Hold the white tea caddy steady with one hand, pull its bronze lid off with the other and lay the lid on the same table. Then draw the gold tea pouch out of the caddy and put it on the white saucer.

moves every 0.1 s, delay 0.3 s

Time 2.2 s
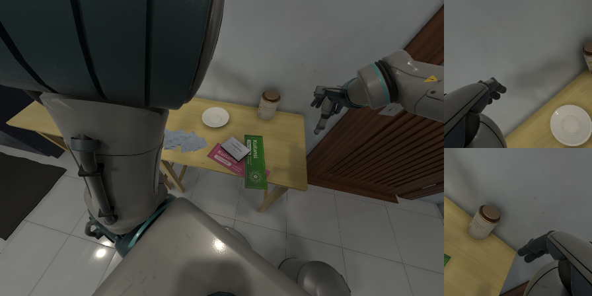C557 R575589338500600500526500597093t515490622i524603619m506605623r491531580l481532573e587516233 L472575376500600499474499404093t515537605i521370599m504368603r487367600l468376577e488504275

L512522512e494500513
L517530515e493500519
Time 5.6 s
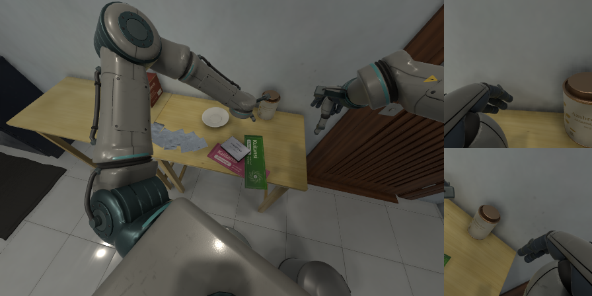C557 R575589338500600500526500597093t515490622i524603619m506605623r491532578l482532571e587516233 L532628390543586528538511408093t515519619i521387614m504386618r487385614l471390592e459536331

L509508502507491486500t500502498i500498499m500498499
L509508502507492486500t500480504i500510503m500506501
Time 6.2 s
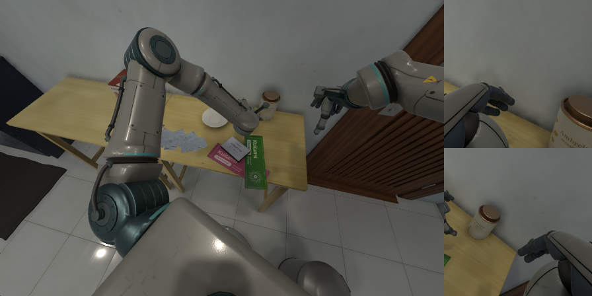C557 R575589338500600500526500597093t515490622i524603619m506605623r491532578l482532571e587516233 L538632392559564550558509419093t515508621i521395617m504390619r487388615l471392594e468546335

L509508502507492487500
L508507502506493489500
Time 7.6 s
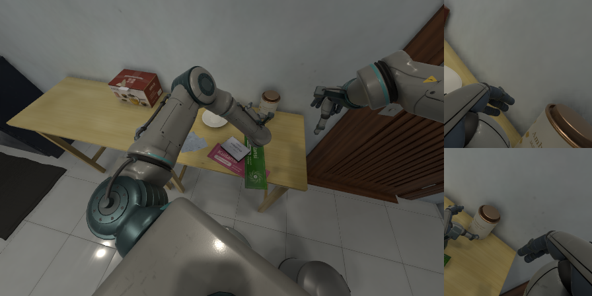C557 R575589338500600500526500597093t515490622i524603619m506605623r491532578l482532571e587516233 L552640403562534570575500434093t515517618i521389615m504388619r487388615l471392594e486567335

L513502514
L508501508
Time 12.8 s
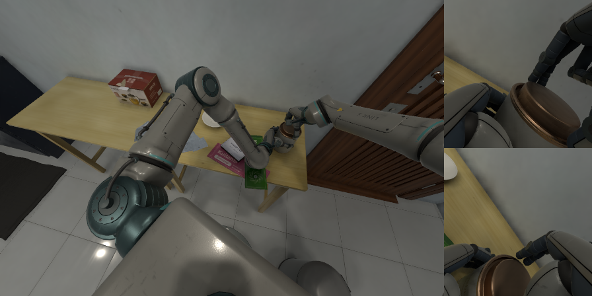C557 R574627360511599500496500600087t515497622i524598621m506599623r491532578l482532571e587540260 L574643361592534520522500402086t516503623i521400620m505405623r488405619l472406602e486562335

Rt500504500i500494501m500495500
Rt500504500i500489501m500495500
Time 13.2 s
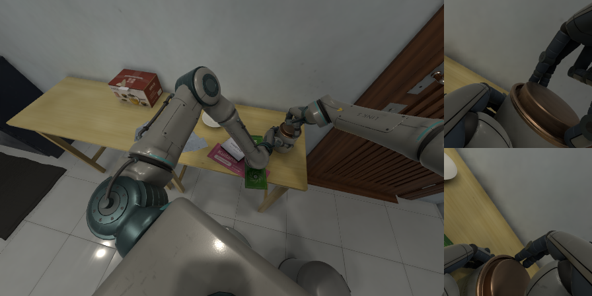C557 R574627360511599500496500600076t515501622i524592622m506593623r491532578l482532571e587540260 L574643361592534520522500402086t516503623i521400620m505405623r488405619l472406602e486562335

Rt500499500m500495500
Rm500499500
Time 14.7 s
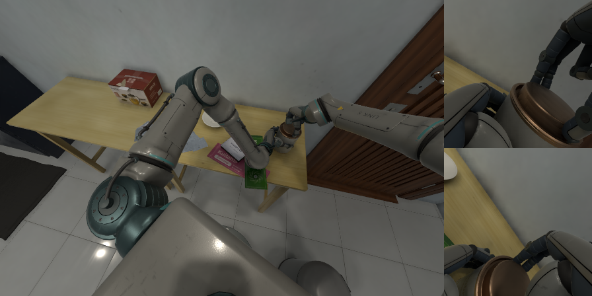C557 R574626360512599499496501600064t514507623i524585623m506585623r492529569l484530560e587540260 L574643361592534520522500402086t516503623i522400620m505405623r488405619l472406602e486562335

R500490501
R500489500m499466489r500500497l500501499
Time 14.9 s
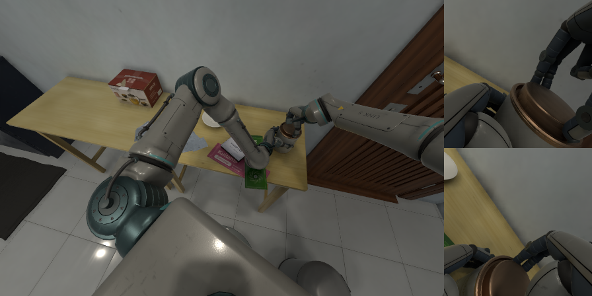C557 R574626360512599499496501600064t515507623i524585623m506585623r492528568l484530559e587540260 L574643361592534520521500402086t515504623i522401620m505405623r488405619l472406602e486562335

R500490500
R501488501
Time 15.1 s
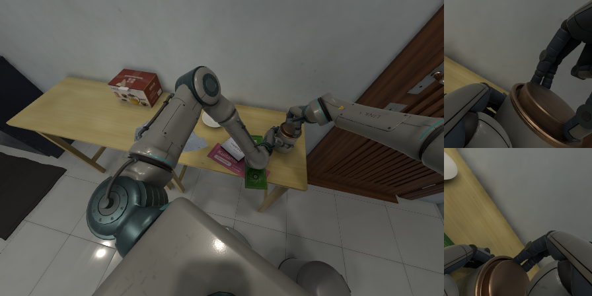C557 R574624360512599500496501600064t515506623i524585623m506585623r492528566l483530558e587538259 L574643361592534520521500402086t516503623i521401620m505405623r488405619l472406602e486562335

R502485501
R504482501
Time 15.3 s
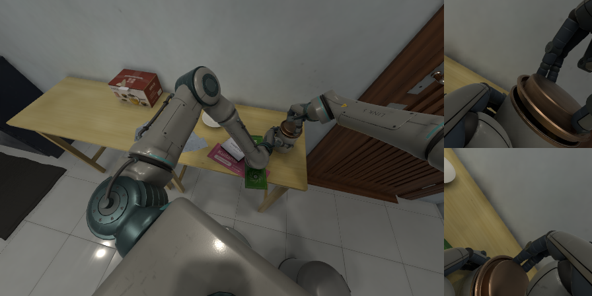C557 R574622360512599500496500600064t516506624i524585623m505584623r492528565l483531557e587538258 L574643361592534520521500402086t516503623i521401620m505405623r488405619l472406602e486562335

R508480501
R513481501t505562471m501468490r500501498
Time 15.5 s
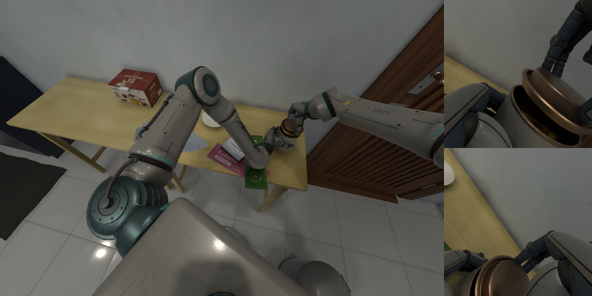C557 R574619360511599500496500600063t516506624i523585623m504584623r492528565l483531556e588537257 L574643361592534520521500402086t516503623i521401620m505405623r488405619l472406602e486562335

R518485501
R520489501e512506493
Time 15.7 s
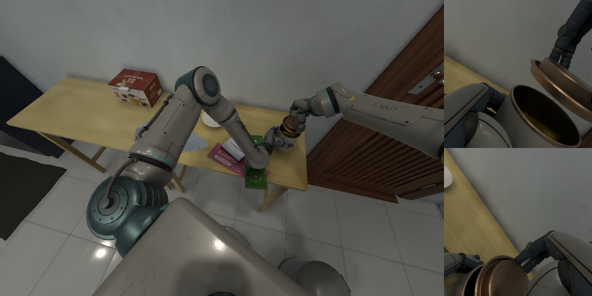C557 R575615360512599500496500600063t516506624i523585623m504584623r492528564l483531556e589536256 L574643361592534520521500402086t516503623i521401620m505405623r488405619l472406602e486562335

R513495501e510508496 Lt499435482i500528503
Re504504498
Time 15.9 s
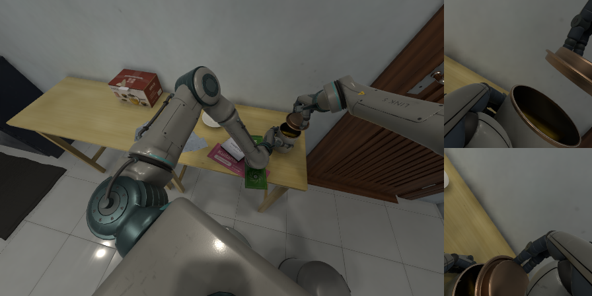C557 R579611360512599501496500600063t516506624i523585623m504584623r492529564l483531556e590536254 L574643361592534520521500402086t516503623i521401620m505405623r488405619l472406602e486562335

hold
R500501500
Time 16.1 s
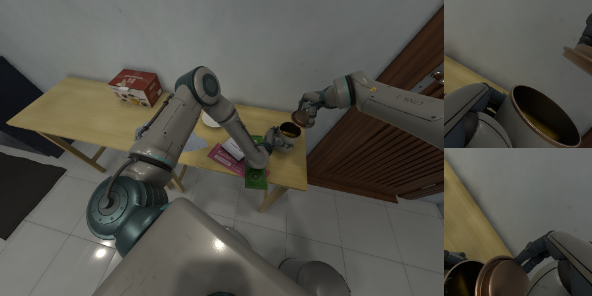C557 R583609360511599500496500600063t516506624i523585623m504584623r492529564l483531556e593538253 L574643361592534520521500402086t516503623i521401620m505405623r488405619l472406602e486562335

R501501500 L500501500
L499490501
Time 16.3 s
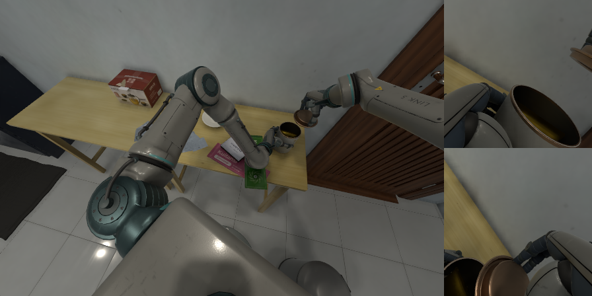C557 R583609360511599500496500600063t516506624i523585623m504584623r492529564l483531556e593538253 L574643361592534520521500402086t516503623i522401620m505405623r488405619l472406602e486562335

L498479506500498501500
L494480523500494500500
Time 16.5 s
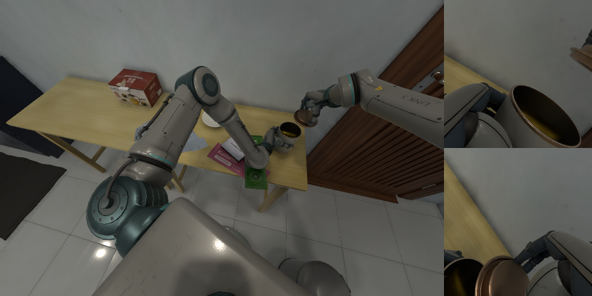C557 R583609360512599500496500600063t516506624i523585623m504584623r492529564l483531556e593538253 L574643361592534520522500402086t516503623i522401620m505405623r488405619l472406602e486562335

R498501500 L490488539500490500500
R495512500t504562472 L487495548500488500500t507435482i499527503m500523498r500515502
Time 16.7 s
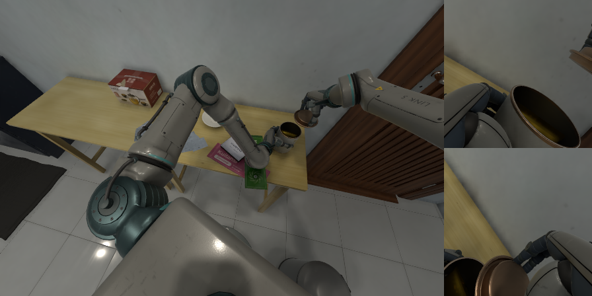C557 R583609360511599500496500600063t516506624i523585623m504584623r492529564l483531556e593538253 L573641361592534520522500402086t511503623i522401620m504405623r488404619l472406602e484558335

R491526500 L487498550500488500500
R486538500 L487500551500487500500
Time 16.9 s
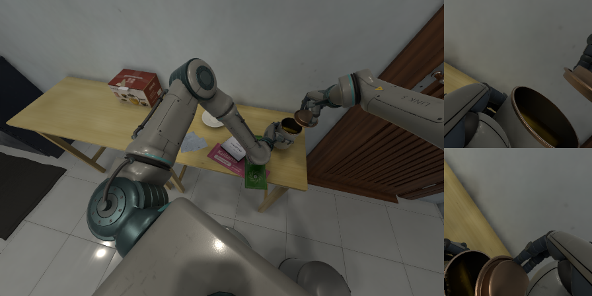C557 R583609360511599500496500600063t516506624i523585623m504584623r492529564l483531556e593538253 L572637367590534526527500404086t510503623i522401620m504404623r488403619l472406602e482557336

R483544500 L487499549500487500500t508435482r500513501
R484549499 L487499550500487500500
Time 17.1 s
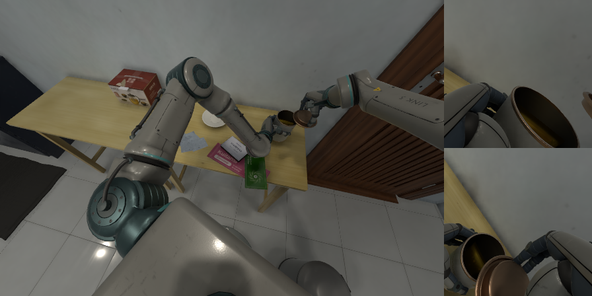C557 R582612360511599500496500600063t514506624i523585623m504584623r492529564l483531556e592539255 L569636378588534534536500407086t510503623i522401620m504404623r488403619l472406602e481558336

R489550499e490515517 L488500548500488500500
R494550500 L492508539500491500500
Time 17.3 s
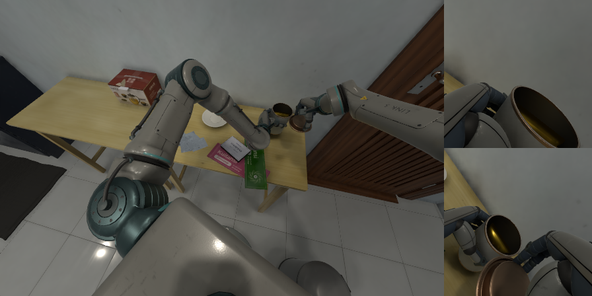C557 R578621360511599500496500600063t513506623i523585623m504585623r492529564l483531556e591542257 L566636389584534542545499410086t511503623i521401620m504405623r488404620l472406602e480560336

R498548501 L496517528500494500500
R500540500 L499519515500496500500
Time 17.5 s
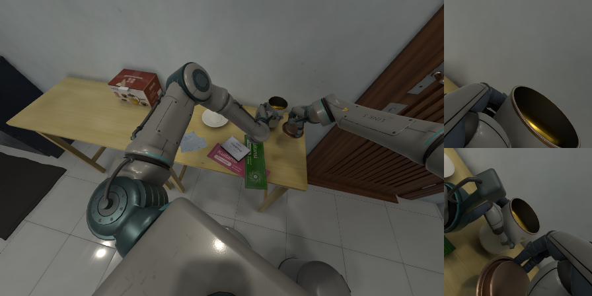C557 R575632360511599500496500600063t513506623i524585623m504585623r492529564l483531556e589545261 L563636401580534549553499415086t513503623i521401620m504405623r487404620l472406602e481563337

R501530500 L500516506t507435482i499527503
R501521500 L500509500
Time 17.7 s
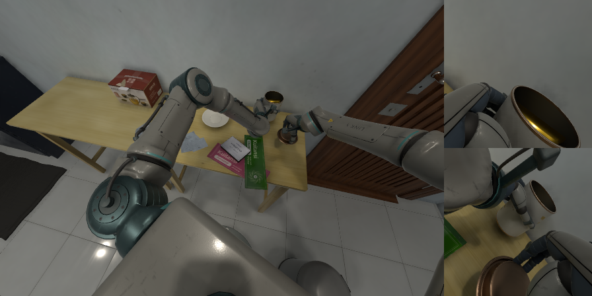C557 R574643360511599500496501600063t513506623i524585623m504585623r492529564l483531556e587550264 L561639409577534554558499418086t513503623i521401620m504405623r487404620l472406602e483568336

R500515499
R500508500t508562472
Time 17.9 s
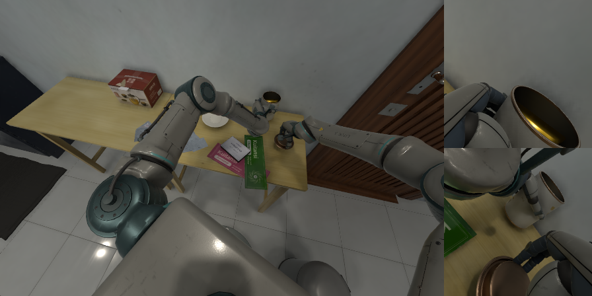C557 R574651360511599500496501600063t513506623i524585623m504585623r492529564l483531556e586554266 L561643411576534556560499420086t513503623i521401620m504405623r487404620l472406602e485571336

hold
hold
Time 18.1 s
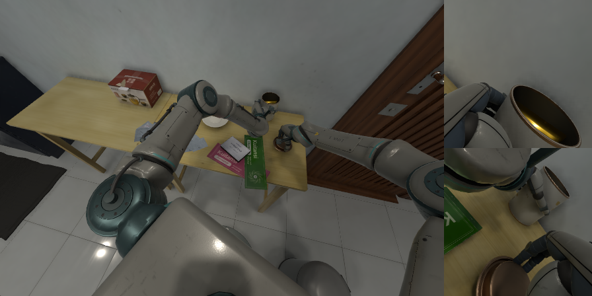C557 R574655360511599500496500600063t513506623i524585623m504585623r492529564l483531556e586557267 L561644412576534556560500420086t516503623i521401620m504405623r487405620l472406602e485572336

Rt506550483i498471496m501475494 Lt502449491i500520503m500516499r500509501
R501503500t502519498i499490500m501491499r500500499 Lt500482501i500507502m500506501r500503500
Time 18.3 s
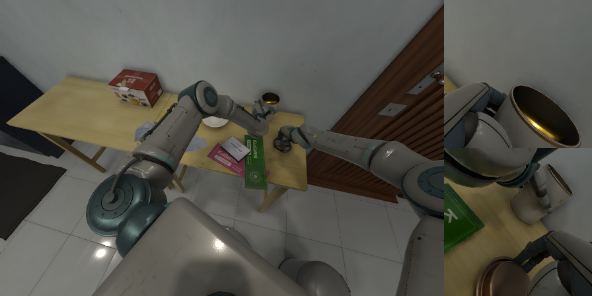C557 R574655360511599500496500600063t512506623i524585623m504585623r492529564l483531556e586557267 L561644412576534556560500420086t516503623i521400620m504405623r487405620l472406602e485572336

Rt500499500i500501500m500501500r500499500 Lt500501500i500499500m500499500r500499500l500499500
Rt500496500i499503500m499503500r499500500 Lt500503499i500497499m500497500r500497500l500497499
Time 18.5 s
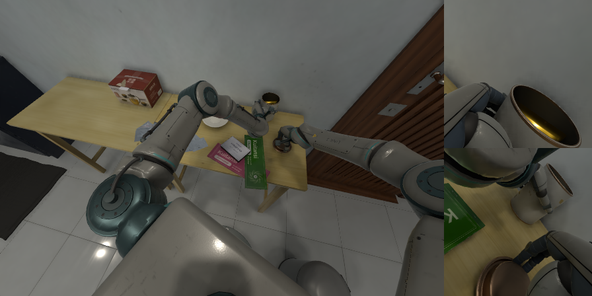C557 R574655360512599500496500600064t512506623i524585623m505585623r492529564l483531556e586557267 L561644412576534556560500420086t516503623i521400620m504405623r487405620l472406602e485572336

Rt500495499i499504500m499504500r500501500 Lt500505498i500496498m500495500r500495500l500496498
Rt502492499i500509499m500511500r500501506l500500506 L501501500t498510495i500491495m500484496r500487497l500488493
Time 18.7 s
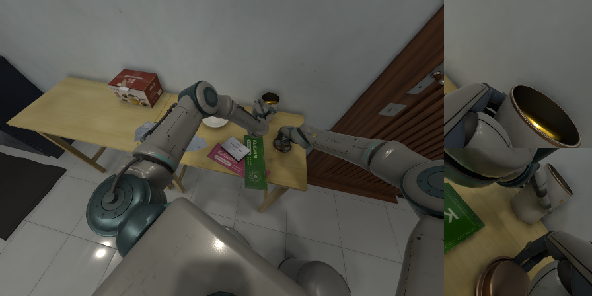C557 R574656360512599500496500600066t513505623i524586623m505586623r492529564l483531556e586557267 L561644412575534556560500420089t516505623i521399620m504404623r488404619l472406602e485572336

Rt502494499m501508500r500501506l500500509 Lt496511495i500492495m500487496r500488497l500489493
Rt503496499i500506499m502503500r499500504l500500506 Lt499505498i500496497r500491497
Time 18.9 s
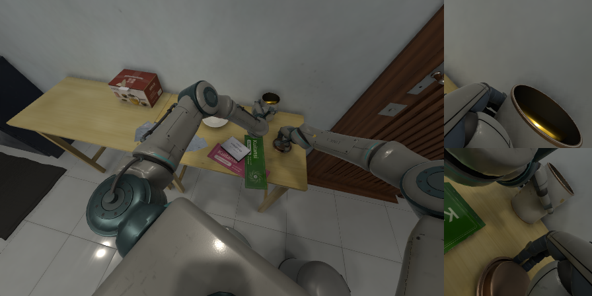C557 R574656360511599500496501600071t512502623i523588623m504588623r492529564l483531556e586557267 L561644411575534556560500420093t517507622i521397619m504402623r487401619l472404601e485572336

Rt502502499i500501500r499500506l500501507 Lt500501500i500500499
Rt501504500i500498501r499500505l500501504
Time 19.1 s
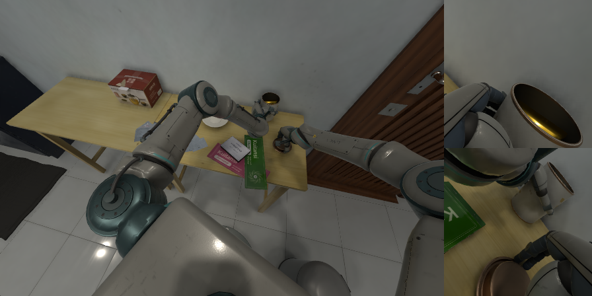C557 R574656360511599500496500600082t514498622i524594622m505595623r492530569l483531561e586557267 L561644411576534556560499420093t515515619i521391617m504391621r487393617l472396597e485572336

Rr500500505l500502504 Lr500499500
Rr500501503l500501502
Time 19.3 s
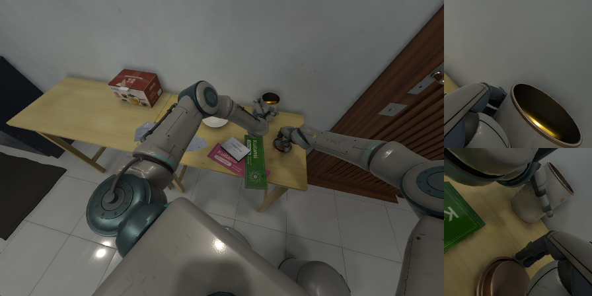C557 R574656360511599500496500600083t515498622i524596621m506595623r492530571l482531564e586557267 L561644411576534556560499420093t515516619i521390615m504389619r487389616l472393595e485572336

R500498500l500501502 L499499499
R500489500l500500503 L493495495
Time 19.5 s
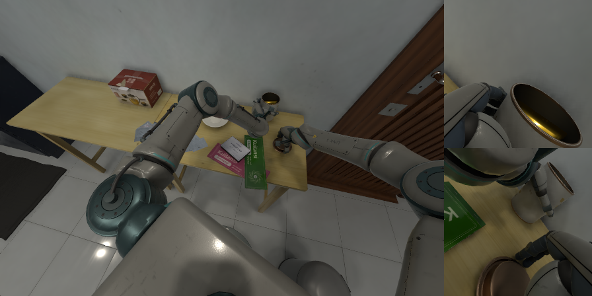C557 R574656360511599500496500600079t515500622i524594622m506594623r491530576l482532567e586557267 L561644411576534556560499420093t515516619i521390615m504389619r487389616l472393595e485572336

R499477499r500501501 L485490490
R499466494l500500501 L478482485500501501500
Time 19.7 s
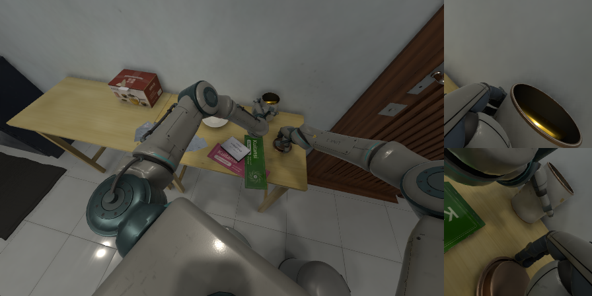C557 R574656360511599500496500600079t515501622i524594622m506594623r492530577l482533568e586557267 L561644411576534556560499420093t515516619i521390615m504389619r487388616l472393594e485572336

R498460488l500500501 L474477483500501502500e473470504
R496461482 L477473483500502504500e471470502
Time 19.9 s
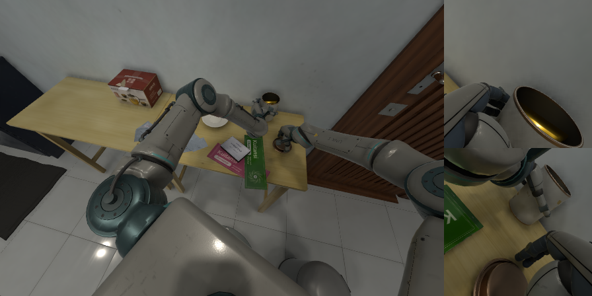C557 R574651359511599500496500600078t515501622i524594622m506594623r492531578l482532570e586554266 L558642409576534556560499420093t515516619i521390615m504389619r487388616l472393594e482568336

R495465478 L480473485499503506500
R496473480 L485477490499503506500
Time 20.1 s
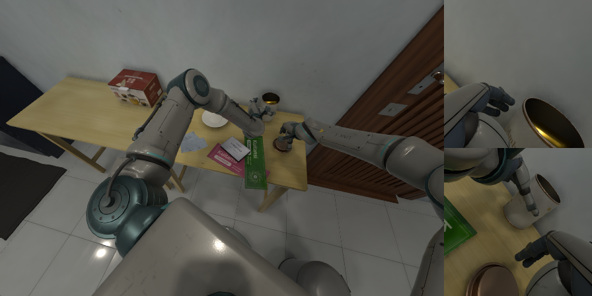C557 R574643357511599500496500600078t515501622i524594622m506594623r492531578l482532570e588547262 L553637405576535555559500419093t515516619i521390615m504389619r487388616l472393594e477562337

R498481485 L489483493499502505500
R499491493 L495491496
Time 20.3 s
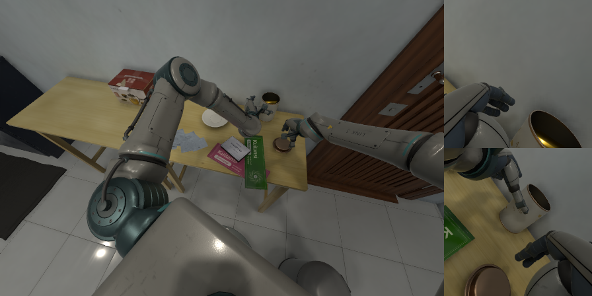C557 R573635353511599501496500600078t515501622i524594622m506594623r492531578l482532570e589540258 L548631402575539553557502418093t515516619i521390615m504389619r487388616l472393594e471555337

R500498498
L500501501
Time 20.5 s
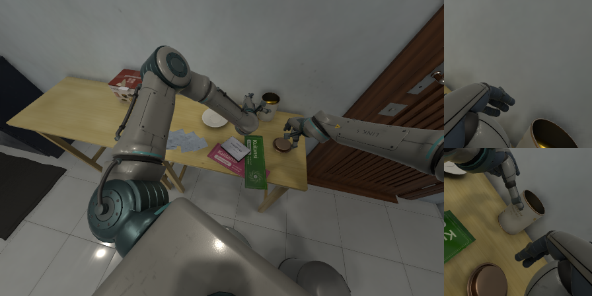C557 R572630349511599501496500600078t515501622i524594622m506594623r492531578l482532570e590536255 L546627400574542552556504417093t515516619i521390615m504389619r487388616l472393594e467551337

L500501501500501500500
L500500500
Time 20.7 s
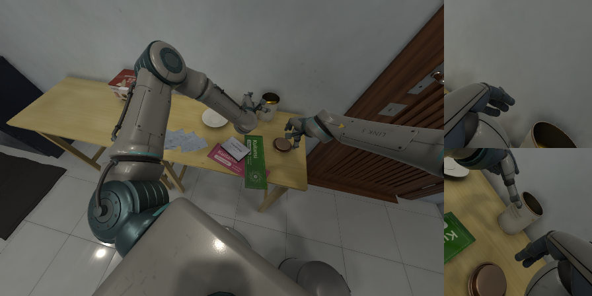C557 R572630349511599500496500600078t515501622i524594622m506594623r492531578l482532570e590535254 L545627400574543552556504417093t515516619i521390615m504389619r487388616l472393594e466550337

hold
Lt509501501i500510505m500509504r500507503l499504503
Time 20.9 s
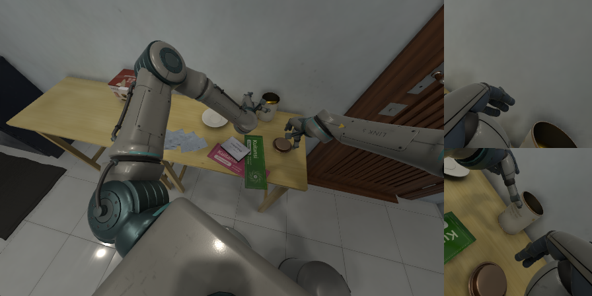C557 R572630349511599500496500600078t515501622i524594622m506594623r492531578l482532570e590535254 L545627400574543551555504417093t515516619i521390615m504389619r487388616l472393594e466550336

Lt507497503m500523504r500514504l500513508
Lt505487503i501518506m499524503r499526506l497514508
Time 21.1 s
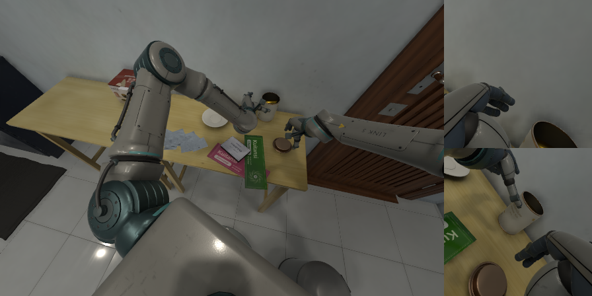C557 R572630349511599500496500600078t515501622i524594622m506594623r492531578l482532570e590535254 L545627400575543551555504417093t515516619i521390615m504389619r487388616l472393594e466550337

Lt499481503i501521504m498518503r498526504l496522509
Lt497475504i500523503m500525496r498526501l496522506
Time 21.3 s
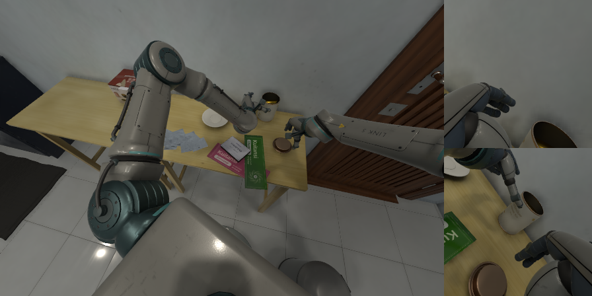C557 R572630349511599500496500600078t515501622i524594622m506594623r492531578l482532570e590536254 L545627400575543551555504417093t521516620i521397619m504398623r487395619l471397598e466550336

Lt498476503i499521501m501525495r500526498l499522504
Lt500478500i499517500m502524493r502525495l504521501
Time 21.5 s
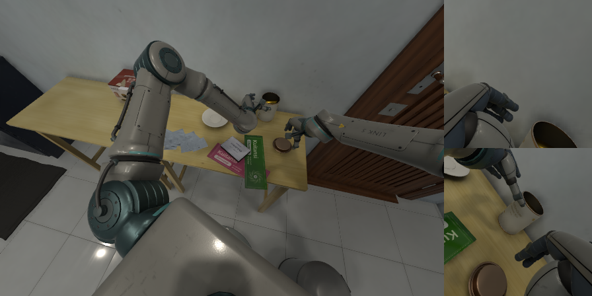C557 R572630349511599500496500600078t515501622i524594622m506594623r492531578l482532570e590536254 L545627400575543551555504417079t521505623i522409622m503413624r486412622l469408603e466550337

Lt501483498m501522490r503524493l507520498
Lt501489497m501521488r503523490l508519496
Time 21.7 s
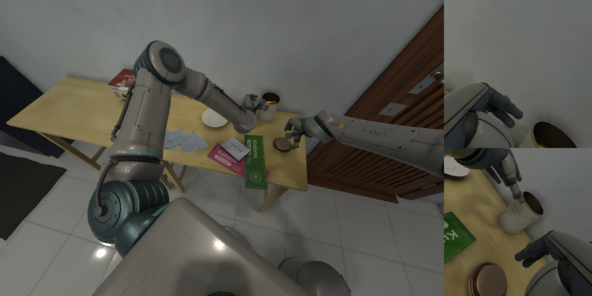C557 R572630349511599500496500600078t515501622i524594622m506594623r492531578l482532570e590536254 L545627400575543551555504417050t519491625i522423624m504429621r485428622l467424607e466550337

Lm500519486r503521488l507519494
Lm501517484r503520486l507518492
